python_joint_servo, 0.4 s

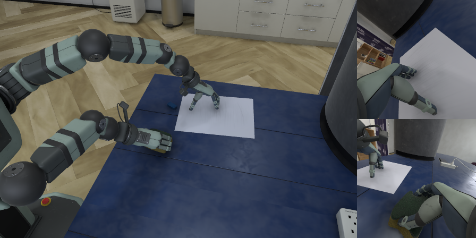R joints 94 -15 84 71 50 37 6, 520 255 25, 12 61 -78, 99 -13 5, 59, tips 16 -2 104, 18 70 105, 4 70 106, -11 77 102. L joints 118 13 -37 63 -29 -17 23, 632 457 15, -2 -8 -100, -92 -39 5, 81, tips 13 10 103, 18 -89 104, 4 -90 105, -11 -90 102. Torso joints 531. Camera 760 -351 726, -20 70 -69, 97 25 -2
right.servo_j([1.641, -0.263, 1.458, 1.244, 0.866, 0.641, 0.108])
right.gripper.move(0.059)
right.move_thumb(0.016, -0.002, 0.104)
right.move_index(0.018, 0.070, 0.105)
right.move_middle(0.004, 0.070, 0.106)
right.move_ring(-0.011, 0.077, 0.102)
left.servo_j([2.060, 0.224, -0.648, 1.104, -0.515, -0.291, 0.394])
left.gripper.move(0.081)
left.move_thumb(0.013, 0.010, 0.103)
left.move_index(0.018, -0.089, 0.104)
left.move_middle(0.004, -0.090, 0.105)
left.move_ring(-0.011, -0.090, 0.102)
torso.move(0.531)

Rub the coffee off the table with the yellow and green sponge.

right.servo_j([1.671, -0.233, 1.485, 1.278, 0.906, 0.630, 0.125])
right.gripper.move(0.044)
right.move_thumb(0.013, 0.005, 0.105)
right.move_index(0.017, 0.066, 0.105)
right.move_middle(0.004, 0.066, 0.105)
left.servo_j([2.047, 0.236, -0.640, 1.085, -0.523, -0.319, 0.398])
left.move_middle(0.003, -0.088, 0.105)
